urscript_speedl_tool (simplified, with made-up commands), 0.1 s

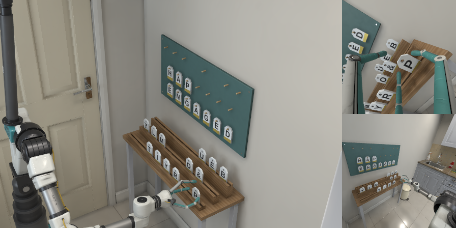R 127 1437 1628, 84 12 53, -10 99 -6, 81, tips 0 -47 199, 41 24 200, -41 23 200. Base. Camera 1536, 1 52 85, 100 -1 0

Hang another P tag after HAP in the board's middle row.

speedl(in_tool([-0.004, 0.004, 0.033, 0.00, 0.00, 0.00]), a=5)
rq_move(136)
set_thumb([0.000, 0.000, 0.000])
set_index([0.000, 0.000, 0.000])
set_middle([0.000, 0.000, 0.000])
set_base([0.000, 0.000, 0.00])
